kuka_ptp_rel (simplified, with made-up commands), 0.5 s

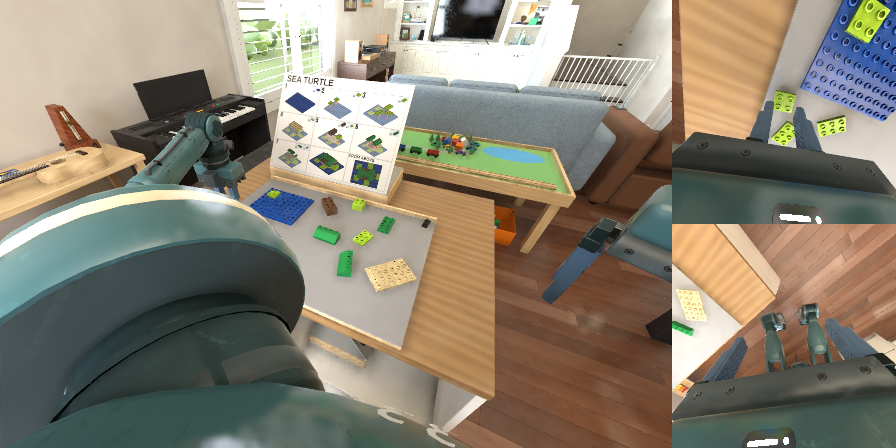R joints 104 17 -77 105 -72 103 -88, 352 -8 247, 0 0 -100, 0 -100 0, 110. L joints -36 62 62 78 63 -105 -2, 205 703 54, 2 -1 -100, 58 -82 2, 29. Torso joints 327. Base. Head 52 40. Camera 81 67 465, 47 60 -64, 79 -61 0

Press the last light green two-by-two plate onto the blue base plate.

R: PTP_REL {A1 0.01, A2 -0.14, A3 -0.05, A4 -0.15, A5 -0.02, A6 0.02, A7 -0.02}
L: PTP_REL {A1 1.02, A2 -1.40, A3 -3.78, A4 -1.14, A5 -0.55, A6 3.65, A7 0.13}
